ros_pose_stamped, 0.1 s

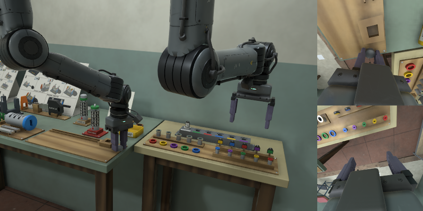R 394 -345 993, 0 0 -100, 0 -100 0, 94. L 330 100 821, 0 0 -100, 94 -33 0, 28. Base. Camera -416 -399 1244, 87 40 -27, 43 -90 5
right_pose: {position: {x: 0.3941, y: -0.3448, z: 0.9935}, orientation: {x: 1.000, y: 0.000, z: 0.000, w: 0.000}}
right_gripper: {position: 0.0940}
left_pose: {position: {x: 0.3299, y: 0.0999, z: 0.8208}, orientation: {x: -0.817, y: -0.577, z: -0.001, w: 0.001}}
left_gripper: {position: 0.0285}
base: {forward: 0.0000, left: 0.0000, turn_left: 0.000}

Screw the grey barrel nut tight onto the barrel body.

right_pose: {position: {x: 0.3941, y: -0.3449, z: 0.9937}, orientation: {x: 1.000, y: 0.000, z: 0.000, w: 0.000}}
left_pose: {position: {x: 0.3299, y: 0.0999, z: 0.8288}, orientation: {x: -0.817, y: -0.577, z: -0.001, w: 0.000}}
left_gripper: {position: 0.0004}
base: {forward: 0.0000, left: 0.0001, turn_left: 0.000}
